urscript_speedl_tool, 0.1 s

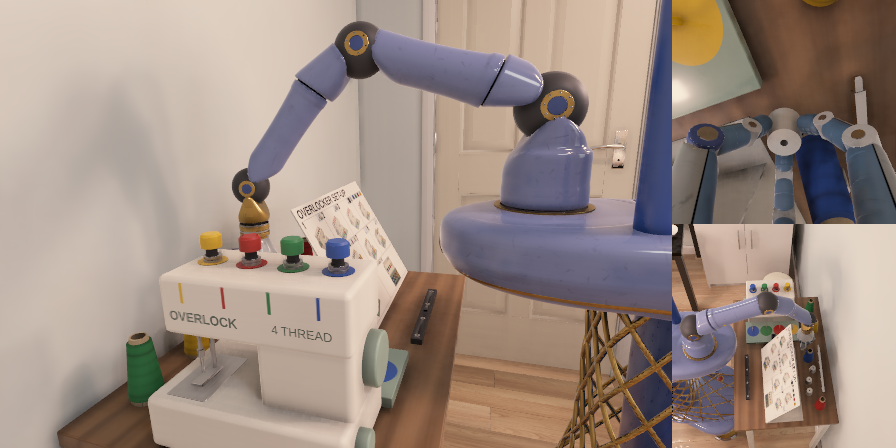R -172 356 809, 0 100 0, -36 0 93, 27, tips 0 -21 146, 19 11 146, -19 11 146. Base. Camera 414, -1 23 97, 100 4 0

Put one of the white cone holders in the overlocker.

speedl(in_tool([0.010, -0.025, -0.133, -0.02, 0.03, -0.72]), a=5)
rq_move(232)
set_thumb([0.000, 0.000, 0.000])
set_index([0.000, 0.000, 0.000])
set_middle([0.000, 0.000, 0.000])
set_base([0.000, 0.000, 0.00])
